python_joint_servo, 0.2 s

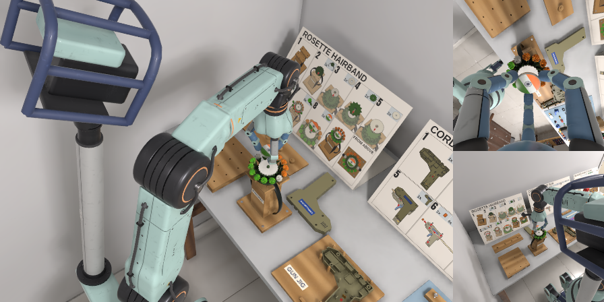R joints -20 -4 94 -4 79 80, 377 125 1052, -1 0 -100, 51 -86 0, 41, tips 0 -29 147, 24 14 146, -25 14 146. Torso joints 121. Base. Camera -145 -451 1959, 36 53 -76, 83 -56 0
arm.servo_j([-0.357, -0.071, 1.640, -0.072, 1.381, 1.402])
arm.gripper.move(0.041)
arm.move_thumb(0.000, -0.029, 0.147)
arm.move_index(0.024, 0.014, 0.146)
arm.move_middle(-0.025, 0.014, 0.146)
torso.move(0.121)
base.move(0.000, 0.000, 0.000)

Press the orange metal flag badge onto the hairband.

arm.servo_j([-0.343, -0.090, 1.694, -0.074, 1.352, 1.412])
arm.gripper.move(0.026)
arm.move_thumb(0.000, -0.027, 0.146)
arm.move_index(0.021, 0.012, 0.146)
arm.move_middle(-0.022, 0.013, 0.145)
